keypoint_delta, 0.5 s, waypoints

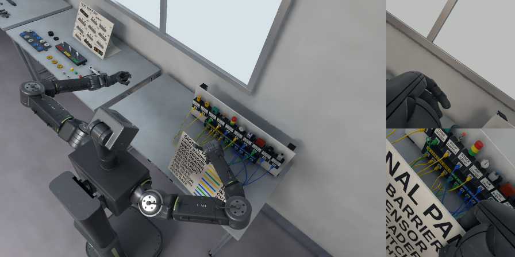R 216 1091 621, -14 97 -19, 59 24 77, 0, tips 13 34 103, 18 44 105, 3 42 105, -11 40 102, -22 41 91. L -225 1001 1064, 96 26 -7, -7 0 -100, 14, tips 14 -21 91, 14 -58 91, 5 -37 62, -8 -33 56, -18 -33 50. Base. Camera 1390, 10 79 60, 99 -13 0

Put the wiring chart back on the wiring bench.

R516556504501500498500501498t501536476i497473483m501494497r501494497l500500500 L500500500500500496501500504t500500500i500499500r500500500l500500499 B500500500
